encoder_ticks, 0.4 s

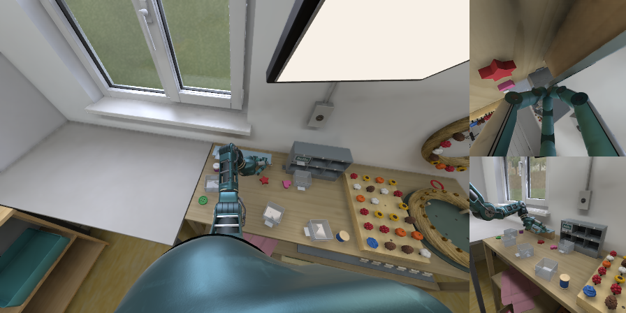R joints 18 31 68 -33 -103 40, 513 -331 84, 11 -89 -44, 53 -32 79, 4, tips 0 -11 153, 9 5 153, -8 5 153. Torso joints 676. Base. Camera 101 -25 765, 59 -21 -78, -33 -94 0
2258,2397,2824,1671,882,2499,4,0,-11,153,9,5,153,-8,5,153,676,0,0,2048

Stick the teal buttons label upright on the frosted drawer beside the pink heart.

2256,2392,2859,1663,881,2499,0,0,-7,151,5,3,151,-5,3,150,676,0,0,2048
